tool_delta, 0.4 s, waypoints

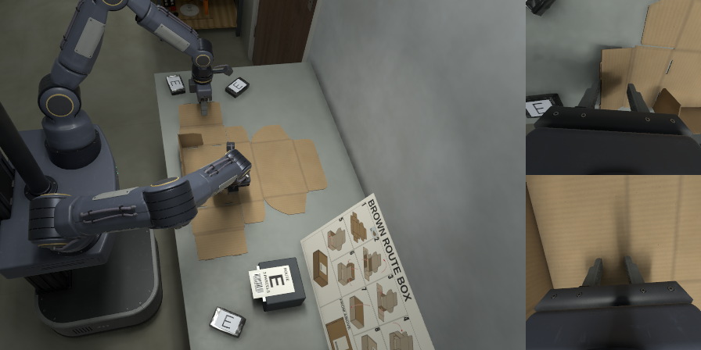R 22 1160 695, -6 97 25, 98 0 22, 40. L -81 1115 994, 2 100 -9, 20 -9 -98, 50. Base. Camera 1177, 10 84 54, 99 -12 0

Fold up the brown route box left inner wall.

R497497512502500500501 L501533489500500500480 B500500500
